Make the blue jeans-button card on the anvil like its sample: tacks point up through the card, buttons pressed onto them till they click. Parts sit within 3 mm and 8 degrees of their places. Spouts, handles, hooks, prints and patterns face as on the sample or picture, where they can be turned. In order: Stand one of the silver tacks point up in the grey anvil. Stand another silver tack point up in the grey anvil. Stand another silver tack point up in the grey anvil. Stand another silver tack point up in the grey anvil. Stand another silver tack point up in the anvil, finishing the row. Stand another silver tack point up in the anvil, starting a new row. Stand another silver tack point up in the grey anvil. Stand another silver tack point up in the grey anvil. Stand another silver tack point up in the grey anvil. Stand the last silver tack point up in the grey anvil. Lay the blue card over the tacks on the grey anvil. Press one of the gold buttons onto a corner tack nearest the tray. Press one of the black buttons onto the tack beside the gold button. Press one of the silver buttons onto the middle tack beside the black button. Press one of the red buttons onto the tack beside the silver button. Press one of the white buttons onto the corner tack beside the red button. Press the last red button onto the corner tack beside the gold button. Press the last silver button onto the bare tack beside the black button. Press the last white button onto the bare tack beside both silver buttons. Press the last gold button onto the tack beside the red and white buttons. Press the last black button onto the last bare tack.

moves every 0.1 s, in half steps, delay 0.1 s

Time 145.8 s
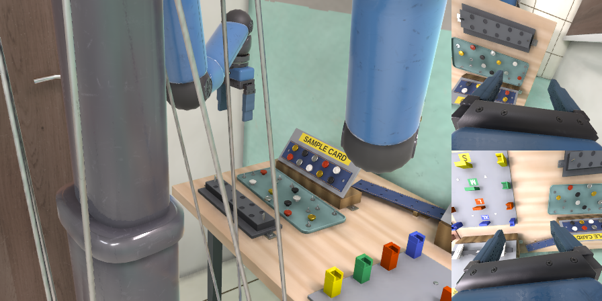C524 R583586468500600500438500579094e555552397 L509597544500600500438500579094e483556471

hold
R507502484500502500500 L502500485
R515508460502504499460 L508500460500502500500
R526514432502508499460 L514498435500504500500
R534518411500512500460 L516498417500506500500
R537520401498512501460 L515498415500506500500
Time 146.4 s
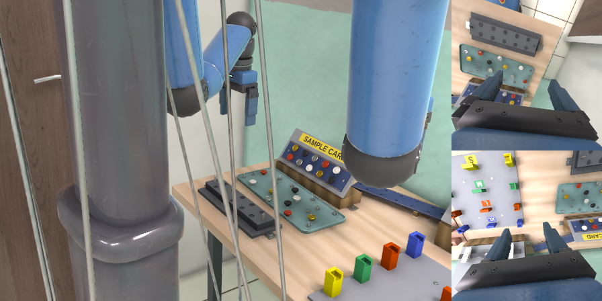C524 R587588457500600501442500581058e554555390 L511597534500600500440500580094e482558464

R537522401498512501468 L512498429
R533522402500512500500 L508500453499502498500
R530522401499512498500 L505502471
R526522401497512499500 L502502485
R520522400499512498500
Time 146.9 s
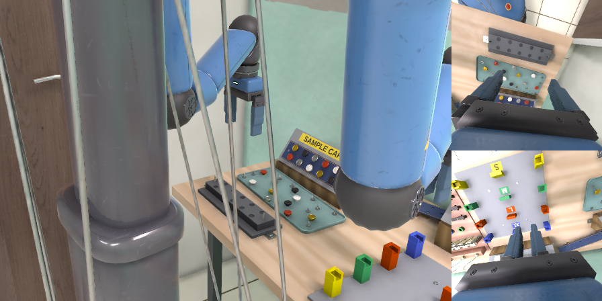C524 R597595429500600500452500588019e548559372 L514597519500600500442500581094e477559452

R515522396499512498500
R510522395500512500500 L500498500
R505522395500512500500
R504522396497512499500
R504520408497512499500
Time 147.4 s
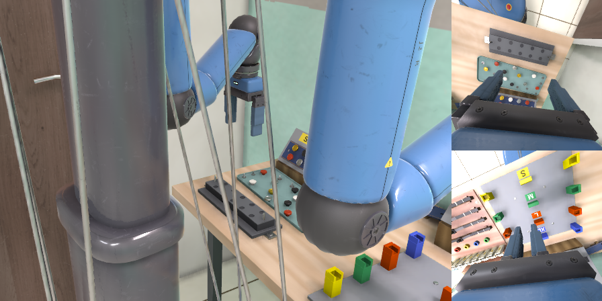C524 R600601400499600501462499593019e535559360 L514596519500600500442500581094e477559451

R503516422499510498500
R502512442
R504508465497502499500
R503504482
hold
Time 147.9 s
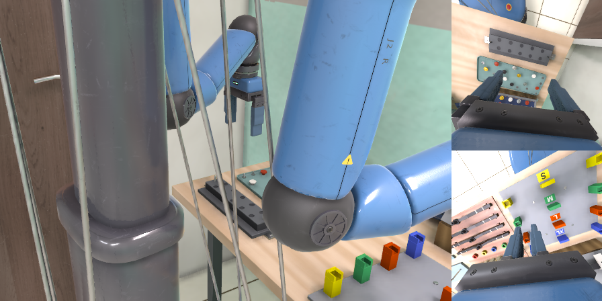C524 R600604384500600500468500595019e525557359 L514597519500600500442500581094e477559451

hold
hold
B501503504
B503512514
B506525527
B509537540
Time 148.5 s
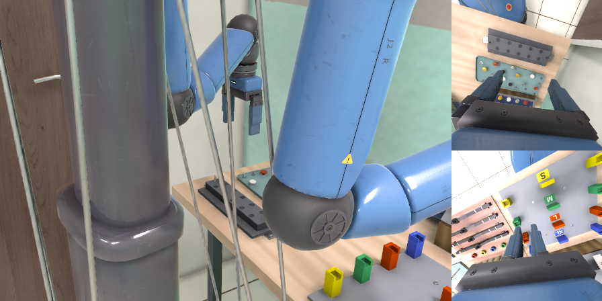C524 R600605387500600500466500594019e525557362 L511596521500600500440500580094e475559453

B511547550
B512554559
B513559564
B513561567
B513560567
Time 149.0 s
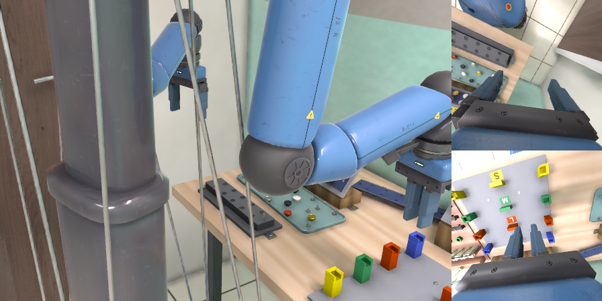C524 R586604433500600500448500586019e518557392 L472597547500600500426500567094e451559472

B512557564
B511552558
B509544549
B508534539
B506523527
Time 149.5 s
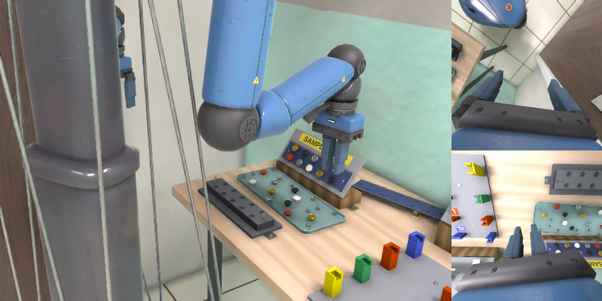C524 R559604481500600499430501571019e503557425 L422597565501600500412501548094e419559487

B503512514
hold
hold
hold
hold
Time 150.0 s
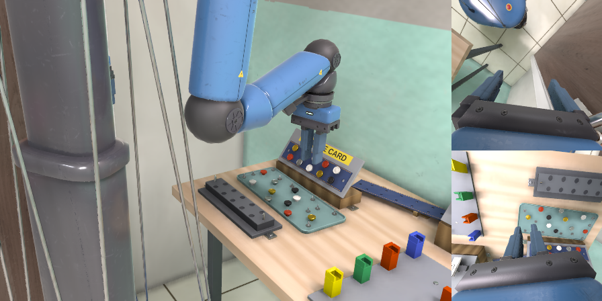C524 R552604490500600500426500567019e499557432 L411597566501600500410500543094e411559489

hold
hold
hold
hold
hold
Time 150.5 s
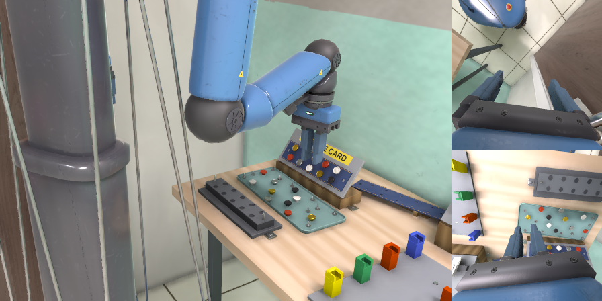C524 R552604490500600500426500567019e498557432 L410597567501600500410500543094e411559489

hold
R500504500 L500504500
R498516501e500518500 L498518501e500518500
R498534501e500536500 L498534501e500536500
R500546500e500544500 L500546500e500544500
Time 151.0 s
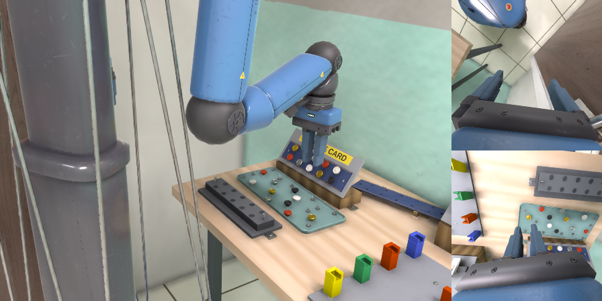C524 R552606490500600500426500568019e498558432 L411598566500600500410500543094e411560489

R500552500e499542498 L500552500e501542497
R500548500e499540498 L502546499e501542497
R500540500e500540500 L502540499e500540500
R500536500e500540500 L500538500e500540500
R500534500e500540500 L497534499e501540502
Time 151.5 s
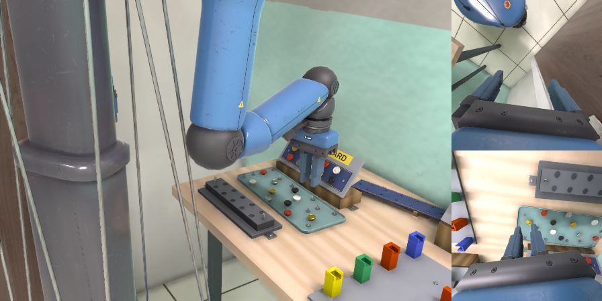C524 R552619490500600500426500568019e498570432 L411611566500600500410500543094e411572489

R500522500e501538502 L498522501e500536504
L500508500
hold
hold
hold
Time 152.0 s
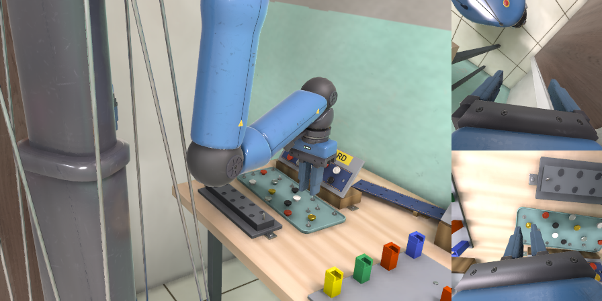C524 R552624490500600500426500568019e499577432 L411616566500600500410500543094e411579489

hold
R504526495
R507550493
R507558493
R504556495
